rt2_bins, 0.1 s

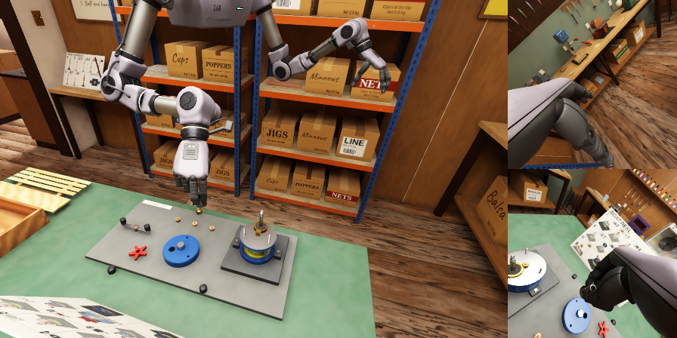R 346 -454 212, -1 -2 -100, 60 -80 1, 8, tips 15 34 124, 21 57 125, 5 58 125, -12 43 56, -28 40 51. L 531 326 354, 0 0 -100, -100 0 0, 96, tips 15 12 123, 26 -105 124, 5 -106 125, -16 -106 122, -40 -102 103. Base. Camera 708 -795 612, -45 71 -55, 83 55 4

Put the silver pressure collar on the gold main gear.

0 142 140 128 127 128 140 255 128 128 128 128 128 128 128 128 128 128 128 128 128 128 128 128 128 128 128 128 128 0 128 128 128 128 128 128 128 128 128 128 128 128 128 128 128 128 128 128
